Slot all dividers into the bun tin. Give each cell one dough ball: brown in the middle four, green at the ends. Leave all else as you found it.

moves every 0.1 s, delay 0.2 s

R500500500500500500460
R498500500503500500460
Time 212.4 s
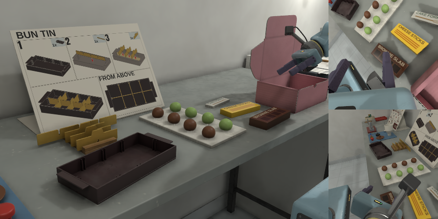C520 R586559499416552484493520598072e631469455

R495501500509499501460
R494501499513499502460
R494500500513499501500
R486500497510498500500
R472502494505497500500
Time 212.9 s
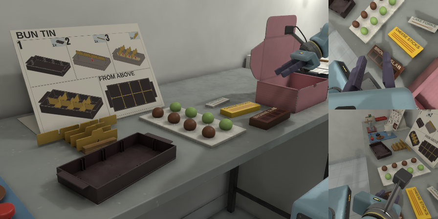C520 R584559499416553490492506599027e631469453

R460503491501495499500
R453503489500493499500
R450503488500493499500
R448504488500493498500
R448504488500493498500
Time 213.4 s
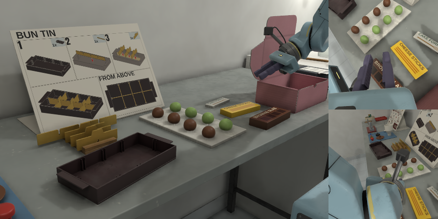C520 R564560495417554486483500599021e625469453

R448504488501494499500
R448504488501494499500
R449505488501493499500
R448505488500493499500
R448505488500493498500
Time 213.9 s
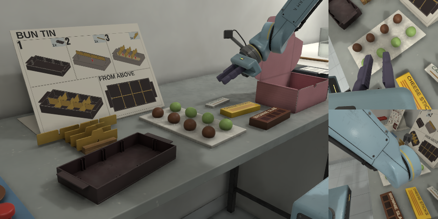C520 R536563488421557476471500596021e613472457

R448505488501493498500
R449505489501493499500
R448505489501493499500
R449506489501494499500
R449506488501494499500
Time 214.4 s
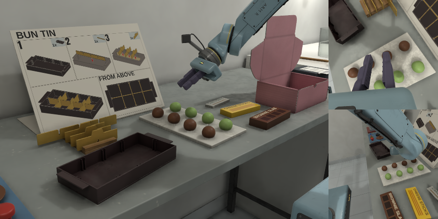C520 R505566480428560465457500590021e593481464

R449507489501493499500
R448507490501493499500
R449507490501494499500
R448507489501494499500
R449507489501493499500
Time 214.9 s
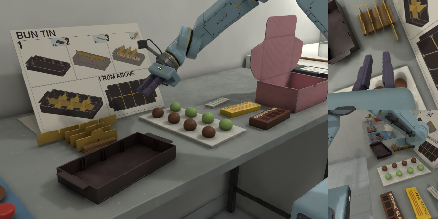C520 R476570473434562457446500584021e573494465

R450508489501493499500
R452509490501494499500
R458509492501495499500
R467510494501496500500
R480508496
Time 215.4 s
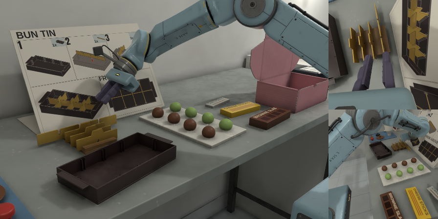C520 R452574467441564451436500577021e555511462

R489506498500499500500
R496504500
hold
hold
hold
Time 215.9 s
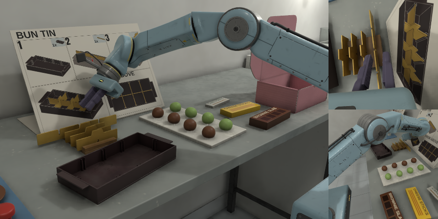C520 R444577466443564449434500575021e546524460

R500504495500500500493
R500508490
R501513485
R501516484
R501515489
R502514495
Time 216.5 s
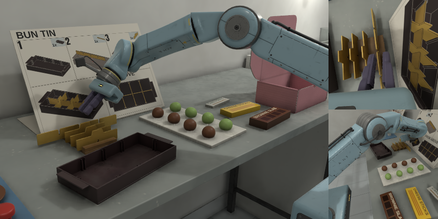C520 R444582461443564449434500575014e546523459

R502510498
R501506499
hold
hold
R500500500501500500486
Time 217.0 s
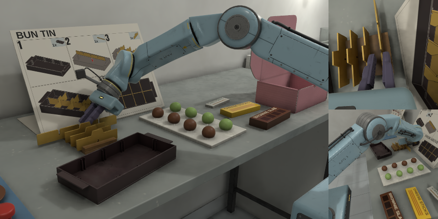C520 R445587459443564449434500575014e546523459

hold
hold
hold
hold
R500500500
